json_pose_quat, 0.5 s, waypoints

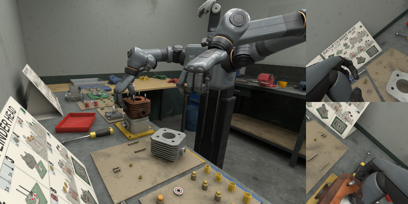R 586 -52 135, -25 2 -97, 96 -11 -25, 23, tips 17 27 124, 25 66 125, 6 67 125, -14 65 122. L 580 300 257, 0 -1 -100, -99 11 0, 10, tips 18 -28 108, 26 -65 109, 6 -44 74, -13 -40 66. Base. Camera 977 583 379, -62 -73 -29, -77 64 4
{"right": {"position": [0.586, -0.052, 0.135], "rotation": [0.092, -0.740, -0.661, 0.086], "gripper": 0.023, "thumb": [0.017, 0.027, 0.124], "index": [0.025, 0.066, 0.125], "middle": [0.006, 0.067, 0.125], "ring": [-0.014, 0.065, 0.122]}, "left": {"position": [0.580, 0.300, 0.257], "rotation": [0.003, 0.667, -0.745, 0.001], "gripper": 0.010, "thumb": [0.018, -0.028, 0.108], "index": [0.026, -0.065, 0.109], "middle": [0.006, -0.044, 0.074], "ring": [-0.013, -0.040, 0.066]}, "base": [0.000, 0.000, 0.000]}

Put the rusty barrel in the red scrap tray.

{"right": {"position": [0.583, -0.051, 0.132], "rotation": [0.095, -0.740, -0.660, 0.091], "gripper": 0.003, "thumb": [0.024, 0.076, 0.098], "index": [0.023, 0.037, 0.113], "middle": [0.006, 0.051, 0.118], "ring": [-0.013, 0.056, 0.118]}, "left": {"rotation": [0.004, 0.667, -0.745, 0.001], "gripper": 0.011}}
